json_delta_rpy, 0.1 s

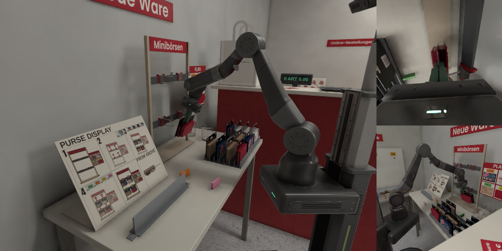R 521 -435 187, 28 -16 -95, 82 -47 32, 1. Base. Camera 534 813 524, -2 -96 -29, -100 2 1

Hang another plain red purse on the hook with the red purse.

{"arm": {"position": {"x": 1.6, "y": -0.8, "z": -0.2}, "grip": 0.00}}
